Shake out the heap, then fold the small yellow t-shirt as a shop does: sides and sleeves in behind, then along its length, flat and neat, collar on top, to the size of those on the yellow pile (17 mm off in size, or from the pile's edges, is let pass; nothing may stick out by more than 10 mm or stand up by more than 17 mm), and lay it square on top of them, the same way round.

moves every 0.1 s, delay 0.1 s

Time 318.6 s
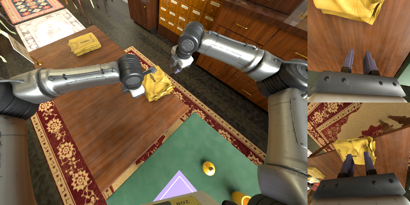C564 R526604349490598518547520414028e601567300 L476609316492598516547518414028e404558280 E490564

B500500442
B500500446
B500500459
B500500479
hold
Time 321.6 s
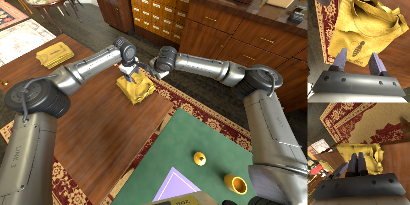C564 R496618352470588537554548431004e586578306 L467621354500600504444503417060e418570286 E490564

R484508501504497502500 L495507519498516501500
R486506501503497502500 L496506517498514500500
R489505501502498502500 L497505515498512500500
R491504501502499502500 L498504511499509500500
R495503501 L498503507500506501500
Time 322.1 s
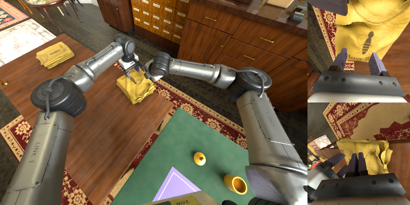C564 R489621353465585540555553436004e582581306 L465624362501600500426500433060e429573289 E490564

R497501500 L498501503500503500500
hold
L500500500500500500500
hold
hold
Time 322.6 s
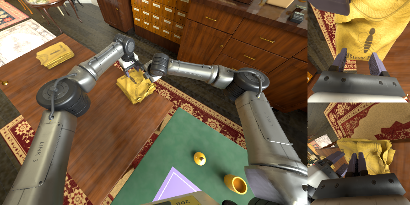C564 R488622353465584541555554436004e581581306 L465625363500600500424500435060e430573289 E490564

hold
R500502500 L500502501
R500505500 L500504501
R500508500 L500507500
R500510500 L500509500
R500512501501499500500 L499511500
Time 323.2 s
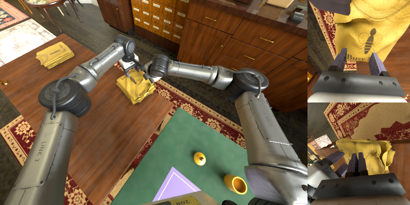C564 R488624353465584541555554436004e581583306 L465627363500600500424500435060e431575289 E490564

R500514501 L500513500
R500514501 L500514500
R499514500500500501500 L500514500
R500513500 L499512501
R500512500 L499510500
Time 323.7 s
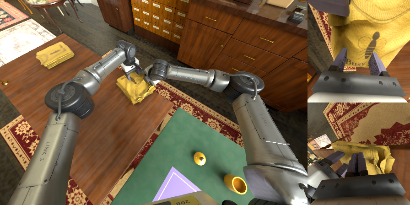C564 R488631353464584541555555437004e581587306 L465633363500600500424500435060e432578289 E490564

R500509501 L500508500
R499506500 L500507500
R500503500
hold
hold
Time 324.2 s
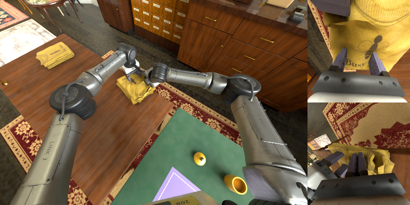C564 R488634354464584541555555437004e581588305 L465636363500600500424500435059e432579289 E490564

R500501499
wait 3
R501500499
R502500497
R503500496
R504501495
